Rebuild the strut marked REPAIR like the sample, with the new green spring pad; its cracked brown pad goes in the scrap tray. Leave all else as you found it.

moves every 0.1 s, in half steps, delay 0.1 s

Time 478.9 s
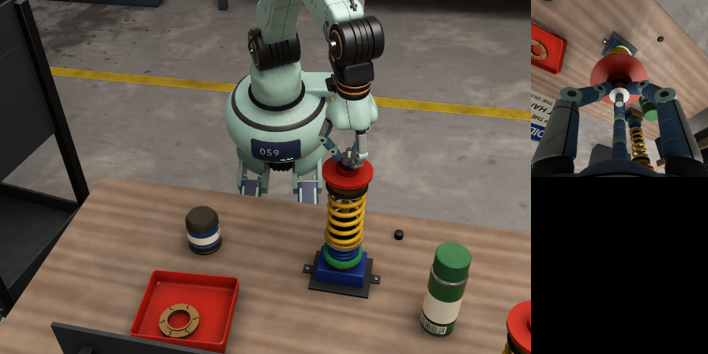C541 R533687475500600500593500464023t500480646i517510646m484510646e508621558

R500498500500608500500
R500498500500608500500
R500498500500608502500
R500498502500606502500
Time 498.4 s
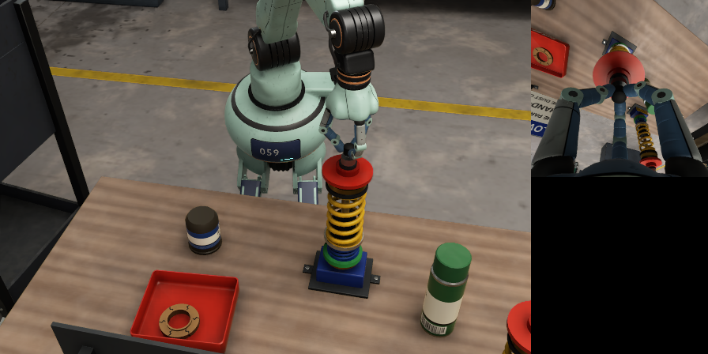C541 R533683475500600499597500474013t500485643i512507643m488508642e508620559

Ri458476452m541476453
hold
hold
R500518498
R500514498
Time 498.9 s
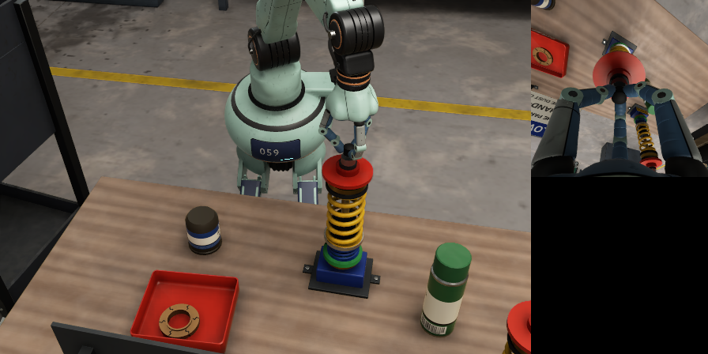C541 R533683475500600499597499474013t500485642i512507642m488509642e508620559

R500508500
R500504500
R500500500
R500496500
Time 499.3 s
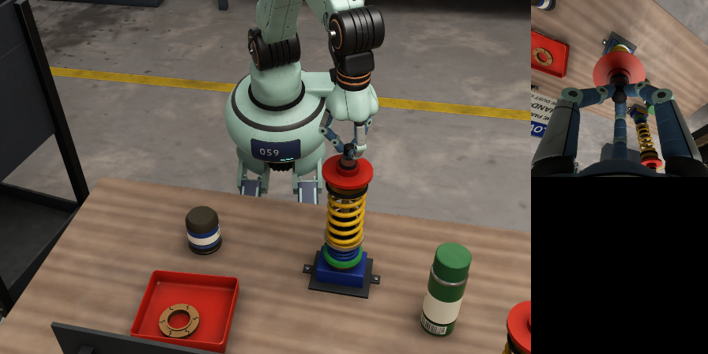C541 R533682475500600500597500474013t500485643i513507643m488509642e508620559

Ri458476450
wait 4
Rt500521488i472485479m525484481
Rt500499500i499500500m501500500
Rt500498500i501501500m499501500
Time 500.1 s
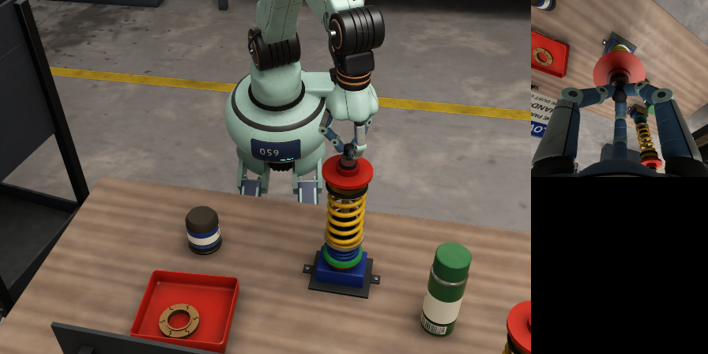C541 R533682475500600500597500474014t500484643i514507644m489509643e508621558

Rt500497500i502501500m498501500
hold
hold
hold
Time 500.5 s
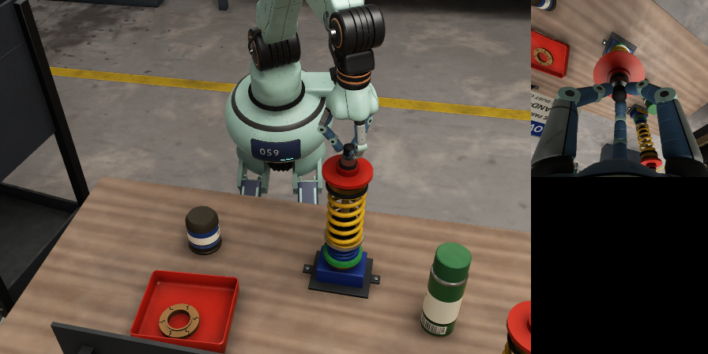C541 R533682475500600500597500474020t500481643i516509645m486510643e508621558

Rt500501499
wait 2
R500486500t500487502i512508501m487507501
R500470500t500483503i515509501m480510502
R500454504t500484503i514509502m482508503
R497446512i508505501m491504502
